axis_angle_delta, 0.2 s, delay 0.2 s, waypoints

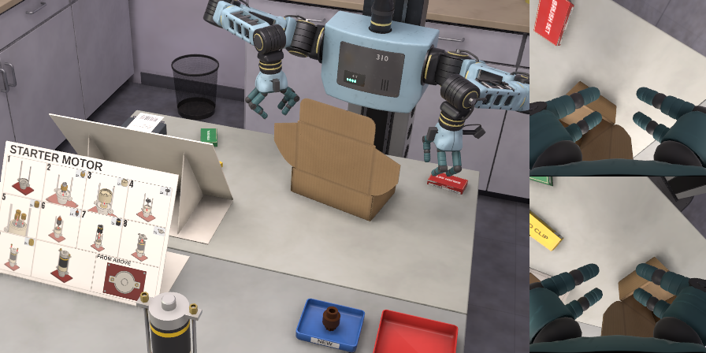R 424 -175 160, 1 9 -100, -67 74 6, 41, tips 19 -29 113, 19 29 113, -19 28 113, -19 -28 113. L 488 298 160, -1 -8 -100, 85 53 -5, 41, tips 19 29 113, 19 -28 112, -19 -29 113, -19 28 112. Base. Camera 2009 495 1124, -76 -33 -56, -42 91 3

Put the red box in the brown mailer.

right position: -0.1 0.0 0.0; rotation: -0.57 0.12 -0.81 0.1; gripper: 4.1; thumb: 0.0 0.0 0.0; index: 0.0 0.0 0.1; middle: 0.0 0.1 0.0; ring: 0.0 0.0 0.0
left position: 0.0 -0.1 0.0; rotation: 0.30 0.82 0.48 0.4; gripper: 8.9; thumb: 0.0 2.8 1.7; index: 0.0 -3.0 1.8; middle: 0.0 -2.8 1.8; ring: 0.0 3.0 1.8
base: 0.0 0.0 0.1
